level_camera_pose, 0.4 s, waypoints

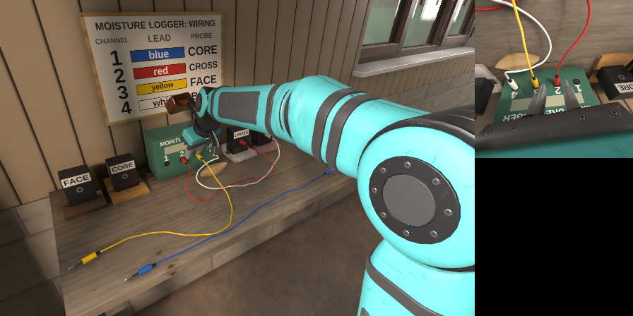R -134 429 749, -36 86 36, -70 0 -71, 30. Camera 540, 1 51 86, 100 -2 0
R467607437464586536430500429030

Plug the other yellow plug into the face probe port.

R448609406451586513474500403030
